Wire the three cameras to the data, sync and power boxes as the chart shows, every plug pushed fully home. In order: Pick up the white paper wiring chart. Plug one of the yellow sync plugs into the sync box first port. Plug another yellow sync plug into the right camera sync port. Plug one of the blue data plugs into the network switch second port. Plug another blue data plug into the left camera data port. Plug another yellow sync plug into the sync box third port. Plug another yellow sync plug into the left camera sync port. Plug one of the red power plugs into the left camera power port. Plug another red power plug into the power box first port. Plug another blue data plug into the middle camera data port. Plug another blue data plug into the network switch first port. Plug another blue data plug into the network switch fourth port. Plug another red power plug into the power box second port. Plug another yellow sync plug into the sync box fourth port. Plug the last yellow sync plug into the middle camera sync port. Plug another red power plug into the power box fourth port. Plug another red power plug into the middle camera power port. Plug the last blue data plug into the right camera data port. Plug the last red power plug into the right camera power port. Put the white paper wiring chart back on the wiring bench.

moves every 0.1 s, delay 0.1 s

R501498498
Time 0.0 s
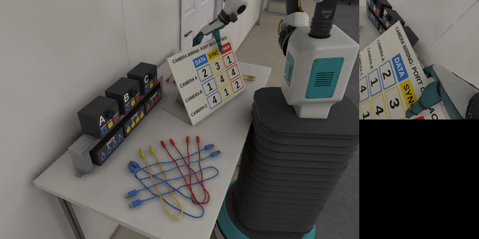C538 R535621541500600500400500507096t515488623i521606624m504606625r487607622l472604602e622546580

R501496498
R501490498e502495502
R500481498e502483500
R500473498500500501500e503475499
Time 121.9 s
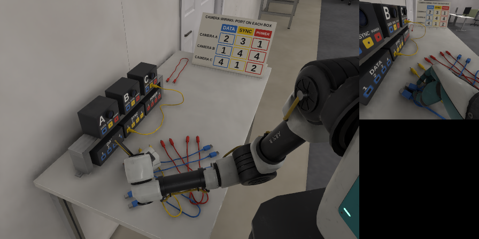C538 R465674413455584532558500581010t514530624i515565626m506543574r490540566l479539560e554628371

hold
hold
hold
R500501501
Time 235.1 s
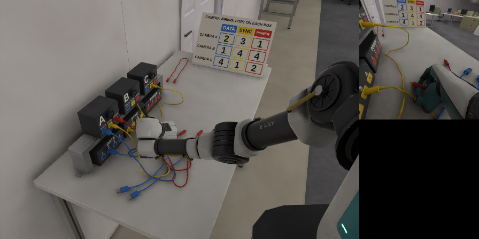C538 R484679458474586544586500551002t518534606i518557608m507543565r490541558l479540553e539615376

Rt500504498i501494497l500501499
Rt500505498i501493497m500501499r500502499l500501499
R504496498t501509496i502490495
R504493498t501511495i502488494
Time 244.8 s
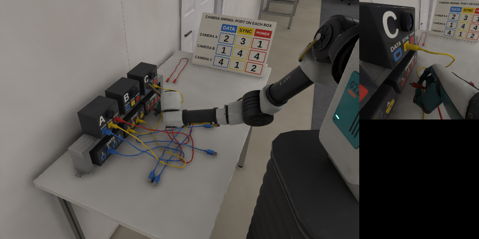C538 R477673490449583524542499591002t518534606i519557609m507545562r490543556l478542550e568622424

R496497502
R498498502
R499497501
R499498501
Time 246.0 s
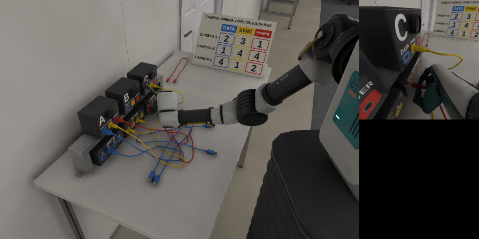C538 R473673492448582524541500591002t517534606i518557609m507545562r490543556l478542550e563620424

Rt503511495i503488493
hold
hold
hold
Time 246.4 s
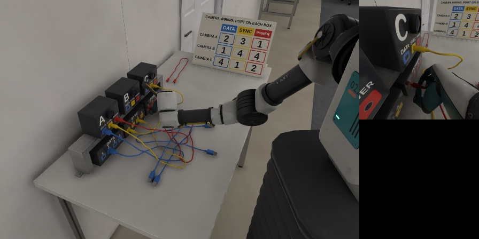C538 R473673492448582524541500591001t518534606i518556608m507545562r490543556l478542550e563620424

hold
Rt503513494i503486492m500500501l501500501
R501497500t503520488i504481486
R500497500t504522487i505479485
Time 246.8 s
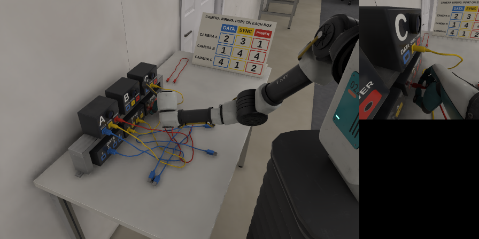C538 R473673492448582524541500591001t518535606i519556608m507545563r490543556l478542551e563620424

R499497500
R498496501t504522487i505478484
R498496501
R497496501
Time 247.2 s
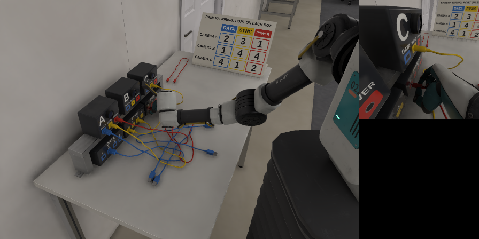C538 R473673492448582524541500591000t517535605i518556608m507545563r490543556l479542551e562620424

R496496501
R495495502
R495495502
R495495502
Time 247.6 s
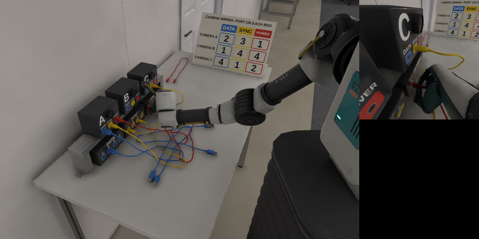C538 R472673493448582524542500591000t516535605i518556608m507545563r490543556l479542551e561619423

R494495502
hold
R495494501
hold
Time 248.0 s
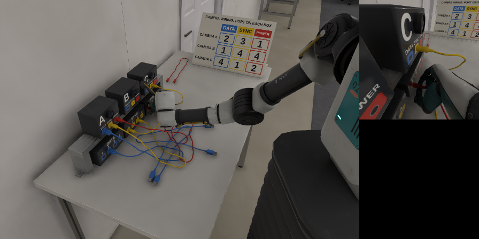C538 R471673493448582524542500591000t516535605i518556608m507545563r490543556l479542551e559619423

hold
R500495500
R502496499t505517491i504483489
Rt501506498i501493497
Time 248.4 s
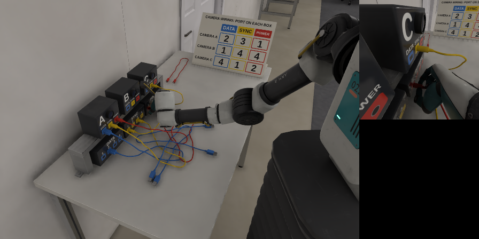C538 R471673493448582524541500591000t517535605i518556608m507545563r490543556l479542551e560619423

Rt499499500i500501500
Rt499496501i499503500
Rt500495501i500504499
Rt501494500i499506499m500499505r500499502l500499501
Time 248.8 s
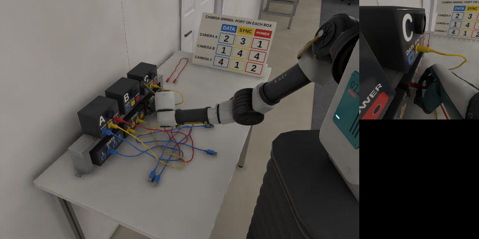C538 R471673493448582524541500591007t516531606i518561608m507545563r490543556l479542551e560619423

Rt502498500m500500506r500498506l500498505
Rt502501500i500502500m500500506r500499505l500499504
R505496499m500500506r500499503l500499503
R507493498r500500502l500500502
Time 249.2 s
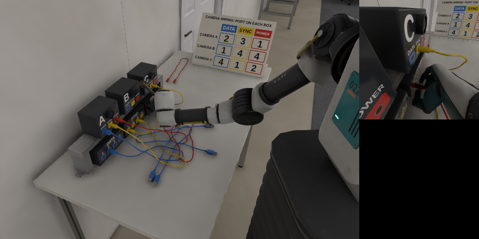C538 R471673493448582524541500591009t517530606i518564608m507544571r490541562l478540555e560619423

R510489497m499499503r500500502
R517485493r500500502l500500502
R523482490m500500501r500500502
R526485488l500500502
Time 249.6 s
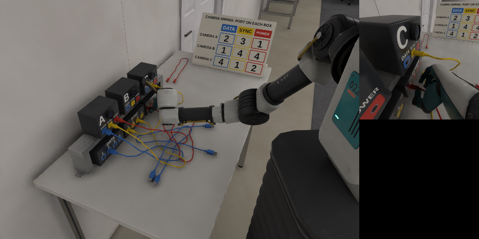C538 R476668491448582524541500591008t518531606i518564608m506543574r490541564l478540558e569621426

R524490490r500500502l501500501
R516496493r500499501l501500501
R509498497r500499501
Rl500499501
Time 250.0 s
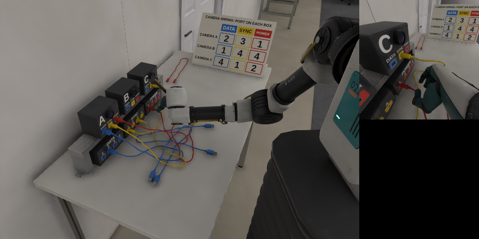C538 R482666488448582524541500591008t518531606i518564608m507544574r490540566l479540559e577622428

hold
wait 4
R503498499
hold
hold
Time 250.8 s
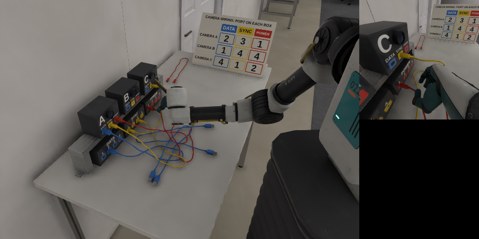C538 R482666488448582524541500591008t518531606i518564608m507544574r490540566l478539560e577622428

hold
R510497502503498497500
R519495505507495494500
R528493508510493491500
R532492508511491489500
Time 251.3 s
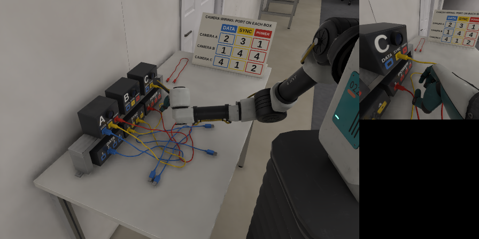C538 R489664490454584528534488593008t518531606i518564608m507544574r490540566l478539560e583622431

R535490508511490488500
R536490508511490488500
R539488509511489488500
R542486509511488489500
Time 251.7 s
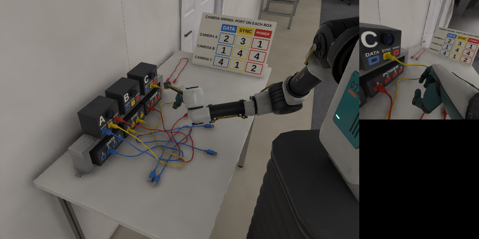C538 R502661493462586534519471594008t518531606i518564608m507544574r490540566l478539560e597617439

R544484508507489493500
R542483505502491499500
R532484501497495505500
R520486497494500511500
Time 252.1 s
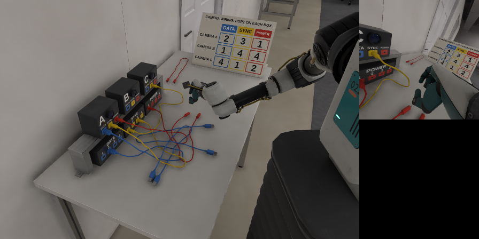C538 R517655495461586533506466594008t518531606i518564608m507544574r490540566l478539560e613595456

R507487494492505515500
R500487492491507516500
R492484488491510514500
R485479485491513511500
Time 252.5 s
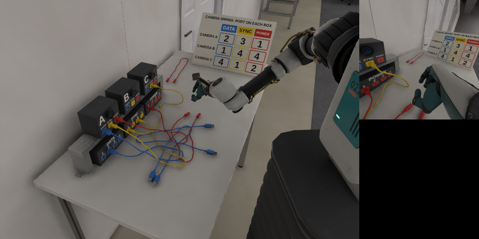C538 R515651491447580528519480596008t518531606i518564608m507544574r490540566l478539560e611585462

R477474481490515507500
R472470479490514503500
R472470479490511500500
R475473481491508500500
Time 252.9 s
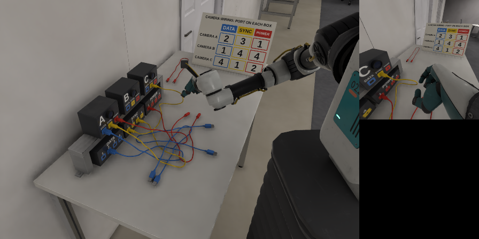C538 R504641483447581527538494592008t518531606i518564608m507544574r490540566l478539560e603602453

R485482488494505500500
R496492496
hold
hold
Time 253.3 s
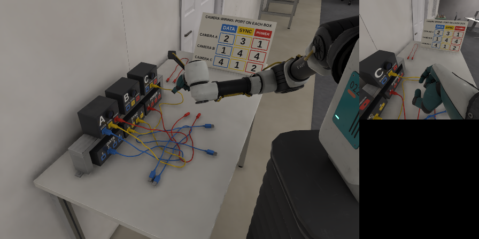C538 R499637480449582524542499591008t518531606i518564608m507544574r490540566l478539560e596607449

R505498501
hold
hold
hold
